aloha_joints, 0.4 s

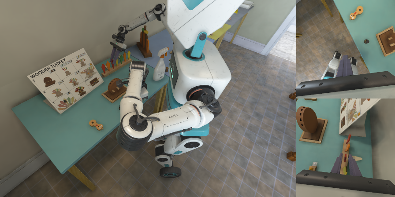R joints -51 119 17 79 -28 42 -73, 535 -439 94, 35 36 -87, 76 -65 4, 25. L joints 106 31 -94 126 -76 86 -56, 317 84 182, 0 0 -100, 50 -87 0, 0. Torso joints 359. Base. Camera 306 578 820, -6 -65 -75, -100 1 7
[1.852, 0.541, -1.639, 2.193, -1.333, 1.495, -0.986, 0.00, -0.898, 2.085, 0.299, 1.382, -0.491, 0.741, -1.280, 0.19, 0.359, 0.000, 0.000, 0.000]

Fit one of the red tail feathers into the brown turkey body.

[1.852, 0.541, -1.639, 2.193, -1.332, 1.495, -0.986, 0.00, -0.907, 2.084, 0.304, 1.381, -0.490, 0.735, -1.285, 0.00, 0.359, 0.000, 0.000, 0.000]
